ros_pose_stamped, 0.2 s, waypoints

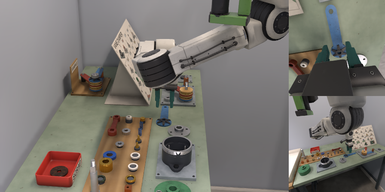R 679 -87 922, 0 0 -100, -96 -28 0, 44. Base. Camera 261 1188 1603, 33 -84 -44, -93 -37 0
pose: {position: {x: 0.6791, y: -0.0875, z: 0.9215}, orientation: {x: 0.799, y: -0.601, z: 0.000, w: 0.001}}
gripper: {position: 0.0437}
base: {forward: 0.0000, left: 0.0000, turn_left: 0.000}

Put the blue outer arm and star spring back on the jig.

pose: {position: {x: 0.6787, y: -0.0874, z: 0.9179}, orientation: {x: 0.799, y: -0.601, z: 0.001, w: 0.001}}
base: {forward: 0.0001, left: 0.0003, turn_left: 0.000}
